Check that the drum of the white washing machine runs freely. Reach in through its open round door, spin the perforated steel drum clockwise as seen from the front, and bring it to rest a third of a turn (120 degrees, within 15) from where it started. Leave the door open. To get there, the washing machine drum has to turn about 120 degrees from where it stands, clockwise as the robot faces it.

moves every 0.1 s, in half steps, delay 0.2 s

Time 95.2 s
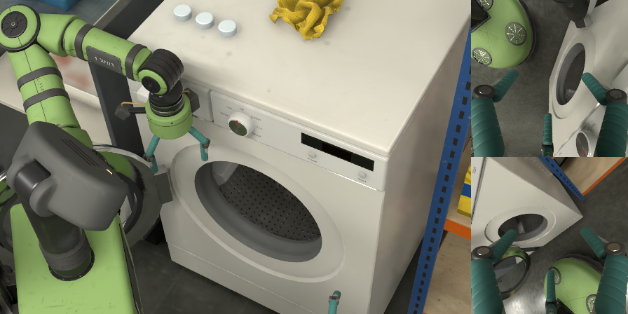C551 R528817406519563575580533451102e488810307 L456797491500600500475500597102e391737518

hold
R500496500 L500496500
R500486500e500486500 L500486500e500486500
R500470500e500470500 L500470500e500470500
R500452500e500454500 L500452500e500454500
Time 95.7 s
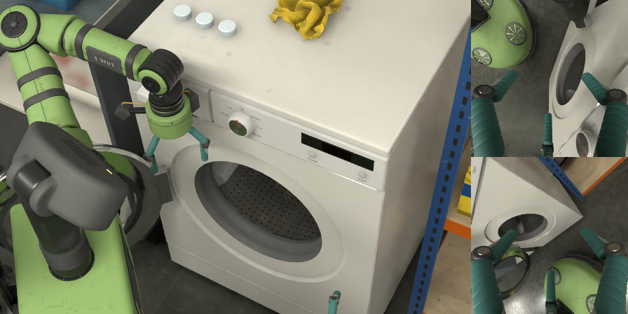C551 R528817406519563575580533451102e488810307 L456797491500600500475500597102e391737518

R500438500e504442501 L500438500e500444500
R500434500e504440501 L500434500e500442500
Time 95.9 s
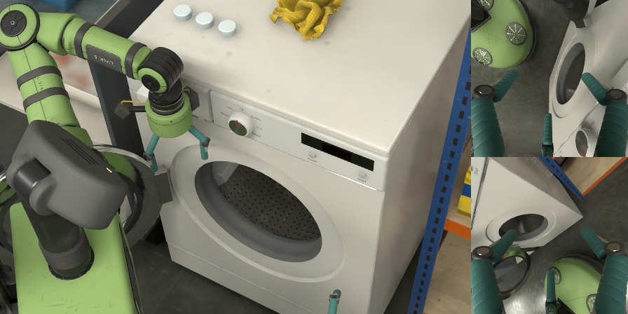C551 R528815406519564575580533451102e488809307 L456795491500600500475500597102e391736518

R500432500e504438501 L500432500e500440500
R500438500e501440501 L500438500e500440500
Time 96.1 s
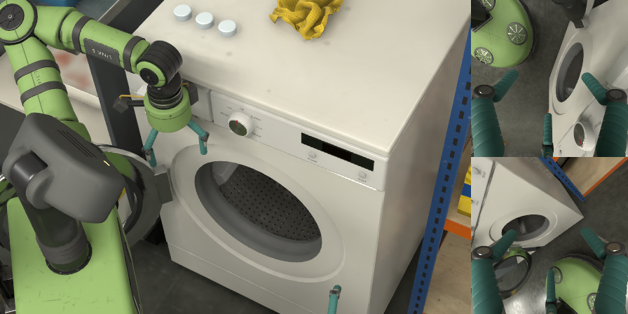C551 R528810406519563575580533451102e488805307 L456791491500600500475500597102e391732518

R500440500e500440500 L500440500e500440500
R500440500e500440500 L500440500e500440500
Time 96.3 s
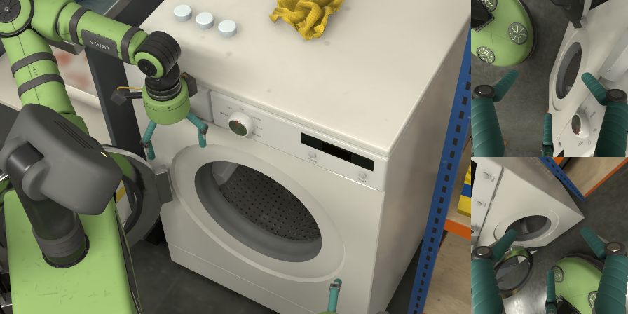C551 R528805406519564575580533451102e489800307 L456785491500600500475500597102e391727518

R500442500e500442500 L500442500e500440500
R500442500e500442500 L500442500e500442500
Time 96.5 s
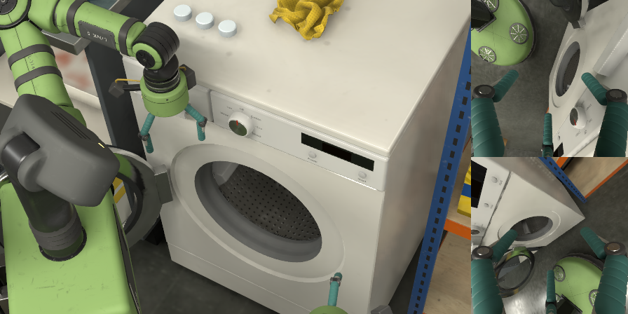C551 R528800406519564575580533451102e489795308 L456780491500600500475500597102e391722518

R500442500e500442500 L500444500e500444500
R500442500e500442500 L500444500e500444500
